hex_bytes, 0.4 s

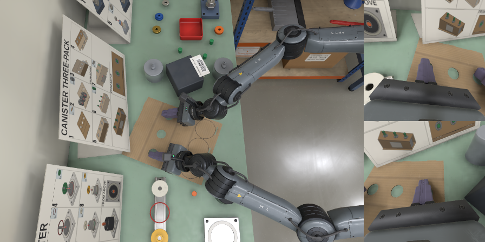R -37 935 346, -82 56 12, 14 0 99, 0. L -78 921 182, -79 57 24, 29 0 96, 0. Base. Camera 954, 2 95 32, 100 -3 0

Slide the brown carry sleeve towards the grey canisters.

811800815800800800F258097FD812802823805FFF800800800
